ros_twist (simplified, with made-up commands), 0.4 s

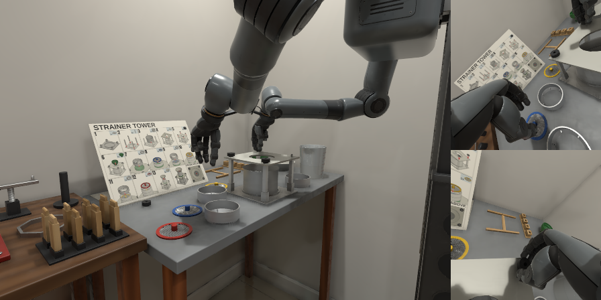R 503 -156 159, -1 2 -100, 72 -69 -2, 21, tips 17 28 123, 25 66 124, 6 66 125, -14 42 56. L 471 198 165, -2 2 -100, -94 35 2, 38, tips 17 -19 124, 26 -74 124, 6 -74 124, -13 -40 66. Base. Camera -35 775 312, 60 -79 -15, -80 -61 0

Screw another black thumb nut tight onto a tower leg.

right_twist: {linear: {x: 0.002, y: 0.001, z: 0.005}, angular: {x: 0.01, y: -0.02, z: -0.02}}
right_gripper: {position: 0.006}
right_thumb: {thumb_x: 0.000, thumb_y: 0.000, thumb_z: 0.000}
right_index: {index_x: 0.000, index_y: 0.000, index_z: 0.000}
right_middle: {middle_x: 0.000, middle_y: 0.000, middle_z: 0.000}
right_ring: {ring_x: 0.000, ring_y: 0.000, ring_z: 0.000}
left_twist: {linear: {x: 0.000, y: 0.000, z: 0.000}, angular: {x: 0.00, y: 0.00, z: 0.00}}
left_gripper: {position: 0.038}
left_thumb: {thumb_x: 0.000, thumb_y: 0.000, thumb_z: 0.000}
left_index: {index_x: 0.000, index_y: 0.000, index_z: 0.000}
left_middle: {middle_x: 0.000, middle_y: 0.000, middle_z: 0.000}
left_ring: {ring_x: 0.000, ring_y: 0.000, ring_z: 0.000}
cmd_vel: {linear: {x: 0.000, y: 0.000}, angular: {z: 0.000}}
